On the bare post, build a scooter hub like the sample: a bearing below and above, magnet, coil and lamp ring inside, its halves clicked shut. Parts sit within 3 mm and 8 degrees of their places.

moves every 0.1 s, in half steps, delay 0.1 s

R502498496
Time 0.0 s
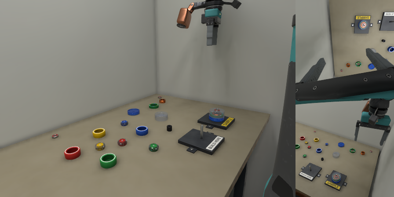C517 R569503447500600500454500411110

B495502500
B483506500
B468512500
B455517500
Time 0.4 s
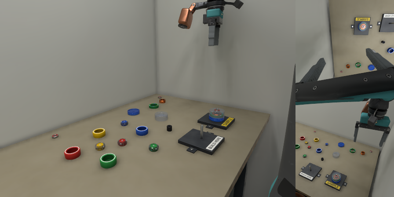C517 R571504444500600499454500411110

B449520500
B450520501
B458516501
B472511500
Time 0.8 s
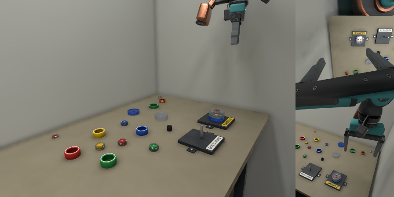C517 R586503427500600500454500411110

hold
R497498501
hold
hold
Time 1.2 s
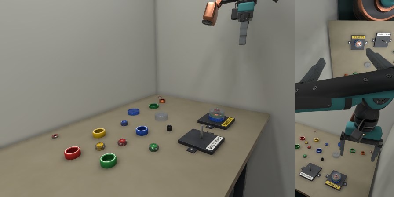C517 R589503424500600500454500411110

hold
hold
hold
R498498499500500500497
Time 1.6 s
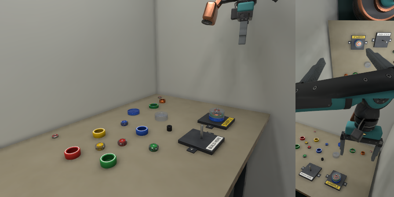C517 R589503424500600500454500411110

R489506511503502503500
R474516526504506506493
R453532550508512512500
R435542568510516517494
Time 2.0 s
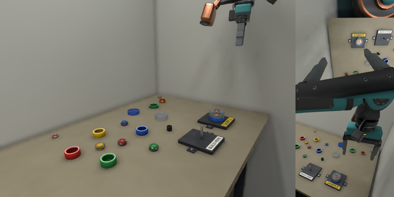C517 R586505426498600501452500412100

R423552580513518521500
R416556586514520523493
R413558589515520521500
R412558591517522522493
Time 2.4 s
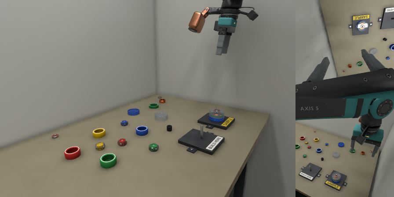C517 R574513440488599508443500418087

R411558593517520522500
R411558593519520523493
R414558592519520521500
R414558592520522519493
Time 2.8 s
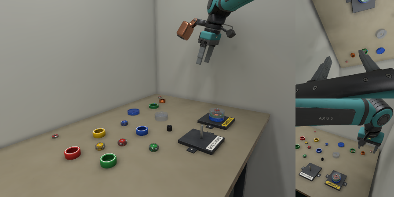C517 R560523455478596519434500425073

R414558592520522519500
R412558591520522519493
R412558591520520519500
R412558591521520517493
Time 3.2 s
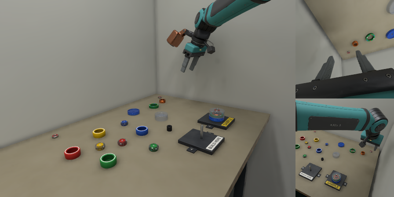C517 R546533471472590532425500434059

R412558591524520516500
R412560591524522516493
R412558591524522516500
R414560592524520516494
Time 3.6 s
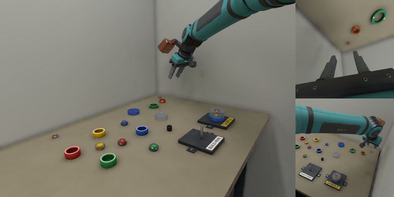C517 R531543486468583546418500443045

R417564589522520514500
R424572579521518511500
R443580559518514510500
R464580535
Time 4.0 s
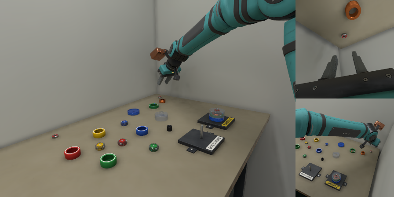C517 R518555501468575558412500452039

R485570515507504503500
R496552505
R498530499
R501512498
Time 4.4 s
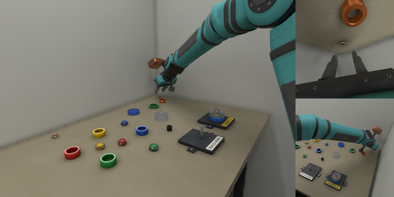C517 R515566504468572562411500454039

hold
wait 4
R502494496
hold
hold
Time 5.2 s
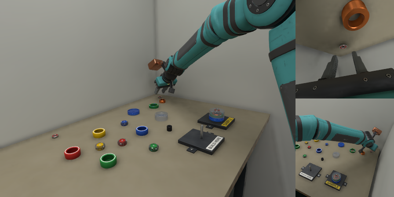C517 R515568504468572562411500454039

R502494496
hold
hold
R499510497
R498524499
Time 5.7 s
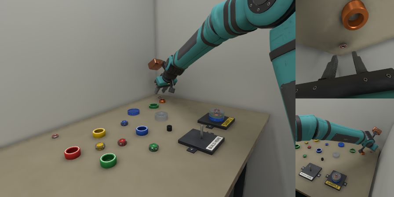C517 R515567504468572562411500454039

R498534499
R499530497
R502518496
hold
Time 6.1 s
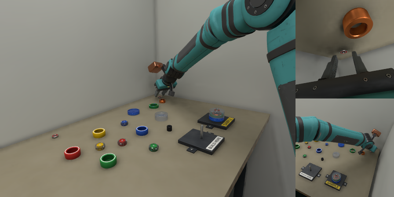C517 R515572504468572562411500454039

R501500498
R501498498500500500492
hold
hold
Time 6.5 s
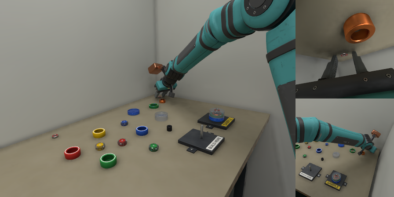C517 R515573504468572562411500454038

R501496498500500500492
hold
R501496498500500500492
hold
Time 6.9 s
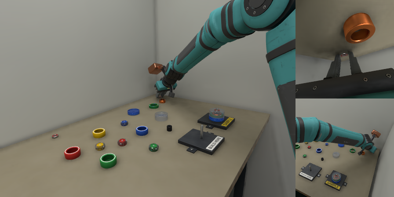C517 R515573504468572562411500454023

hold
hold
R501498498500500500492
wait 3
R501476498
R502452496
R503416488
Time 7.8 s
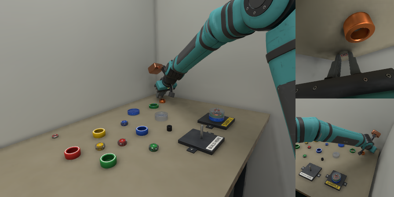C517 R515572504468572562411500454021

R505392474
R512398440
R520420406
R526452376500502500500
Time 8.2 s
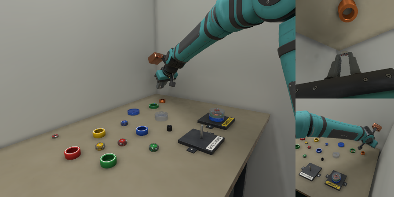C517 R516557499469572562411500454021

R528476362
R530492356
R531498355
R531498355
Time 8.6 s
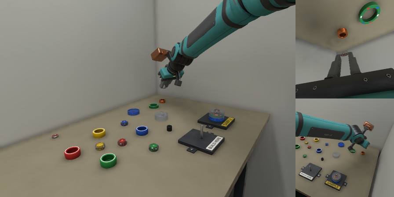C517 R520553477469572563411500455021

R531498355499502502500
R530498356
R530498356
R530498356
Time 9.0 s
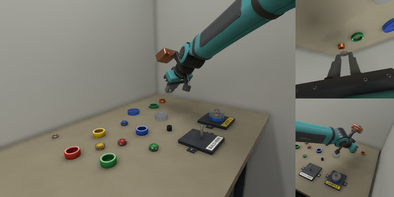C517 R524553454469571563410500456021

R531498355498502499500
R531498355
R531498355
R530498356
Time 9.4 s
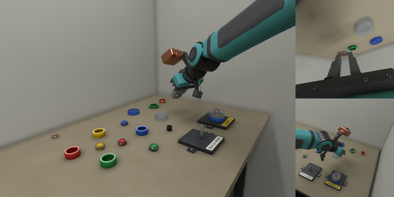C517 R529553430470571563410500457021

R530500356
R530500356
R530500356500502500500
R530498356
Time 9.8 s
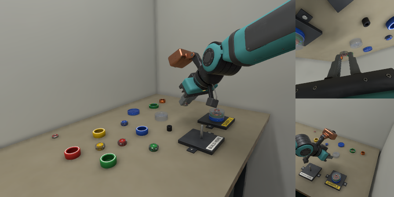C517 R534553407470572563410500457021

R531498359
R527500373
R524506391
R516514426498500499500
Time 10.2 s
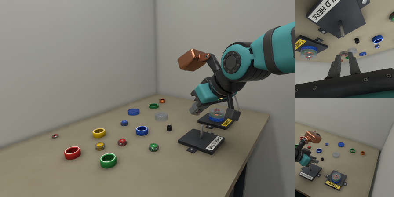C517 R538553384470571564409500458021

R510522456
R505520483
hold
R500504500
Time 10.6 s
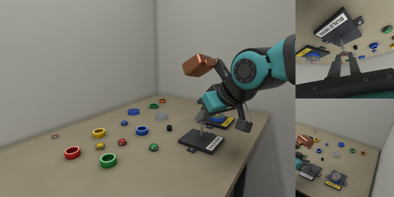C517 R540557377471572563409500458021

hold
hold
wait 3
R501500503
hold
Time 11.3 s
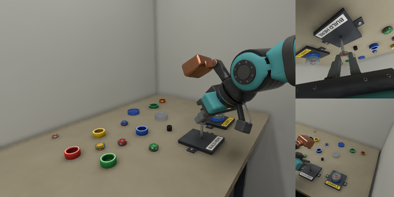C517 R539557377471572563409500458021

hold
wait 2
R502508501
R503516499
R503528499
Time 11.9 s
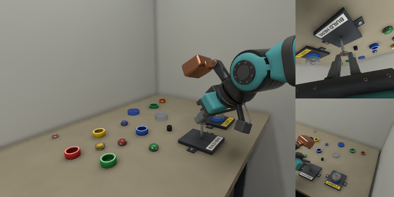C517 R540557377471572563409500458021

R502536501
R502546501
R500550500
R500548500
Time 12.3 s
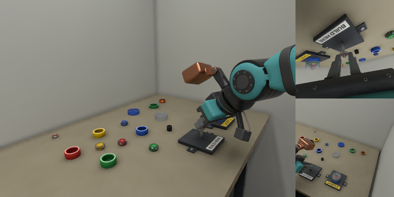C517 R540563377471572563409500458021

R500538500
R502524501
hold
hold
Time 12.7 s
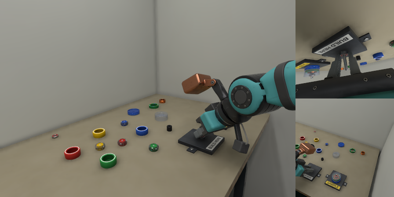C517 R540570377471572563409500458021

hold
R500500500500500500511
hold
hold
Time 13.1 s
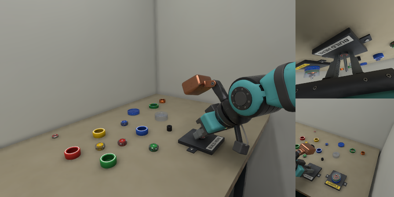C517 R540570377471572563409500458032

hold
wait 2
R503478499
R499454502
R492420510
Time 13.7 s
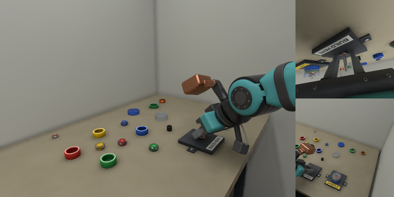C517 R540569377471572563409500458032

R479406524500500500507
R453422554500498500500
R430454584498496499505
R413484604498494499500
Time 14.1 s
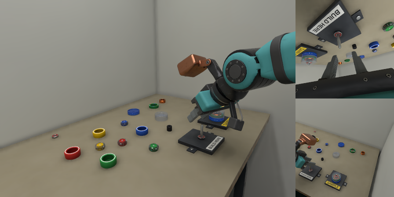C517 R535556382470572563409500458044

R403496611498494499506
R403498611500494500500
R402498611500494500505
R404498610500494500500
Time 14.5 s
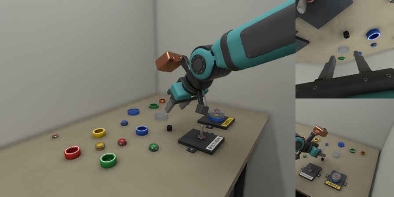C517 R520555400469573561411500455055

R404498610499494502506
R404498610499494502500
R402498609500492500505
R402498609500492500500
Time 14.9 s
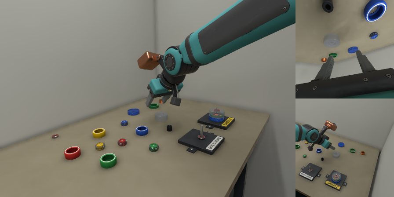C517 R504555418467574559412500452066

R404498610500494500505
R405504608500494500500
R410516601500494500500
R431540577
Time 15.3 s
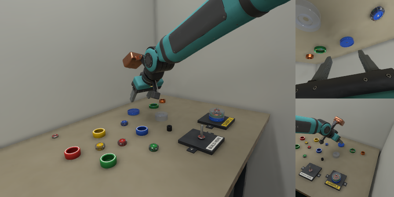C517 R488556437466574557414500448071

R455558551
R479562524
R492550508
R498532499
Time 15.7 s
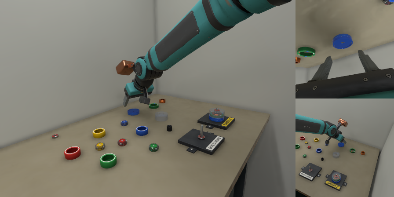C517 R481565446465574557415500447071

hold
hold
hold
hold
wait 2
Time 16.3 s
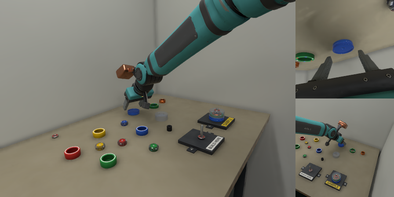C517 R481568446464574557415500447071

R502494496
hold
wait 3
R502510496
R502520496
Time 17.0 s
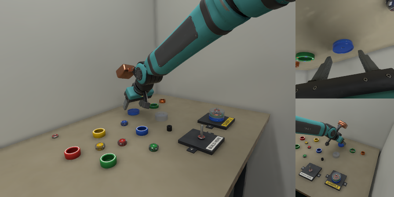C517 R481568445464574557415500447071

R501528498
R501526498502498501500
R501518498
hold
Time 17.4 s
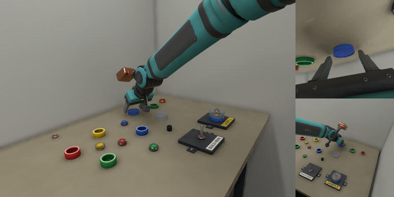C517 R481572445464574557415500447071

hold
R501498498500500500492
R501496498
R501496498500500500492
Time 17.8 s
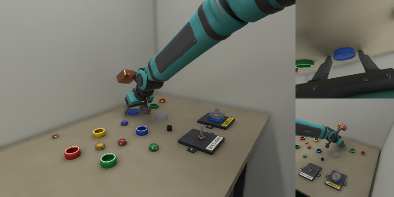C517 R481573445464574557416500446067

R501496498500500500492
R501496498500500500492
R501496498500500500492
hold
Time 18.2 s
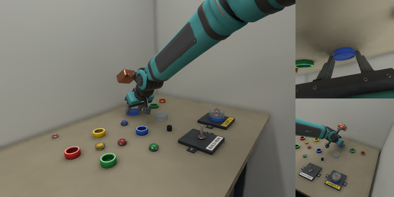C517 R481573445464574557416500446055

hold
R501478498
R502454496
R506420492
R515398480500502500500
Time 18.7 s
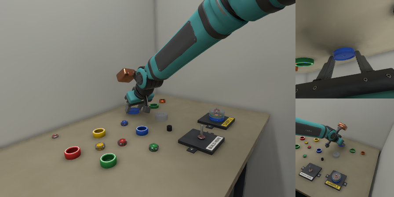C517 R481571445464574557416500446055

R537400457
R559418432500504500500
R579450410500506500500
R588476398500506500500
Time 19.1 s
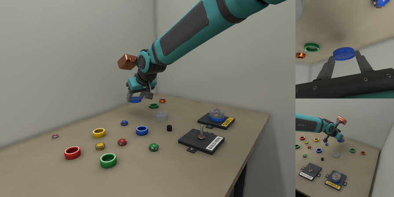C517 R485556440464574557415500447055

R592492393500506500500
R595498392500506500500
R596498390500506500500
R596498390500506500500
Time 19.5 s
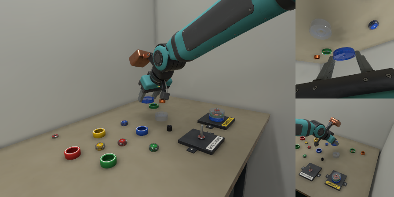C517 R500553423466573559413500450055

R595498392498506499500
R595500392498506499500
R595500392499506497500
R595500392501506498500
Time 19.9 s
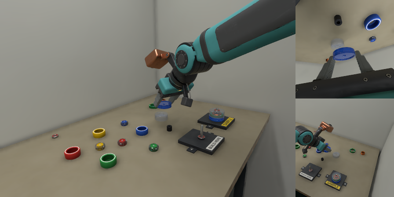C517 R515553406468574560412499453055

R595498392500506500500
R592500395500506500500
R582502407498506499500
R570506421
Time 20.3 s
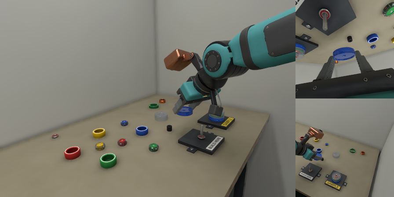C517 R530553388470573561410500456055

R548514447498504499500
R528522469
R512520488
hold
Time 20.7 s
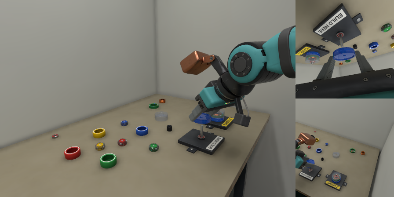C517 R539555377472574561409500458055

hold
R502498501
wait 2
R500508500
R500516500
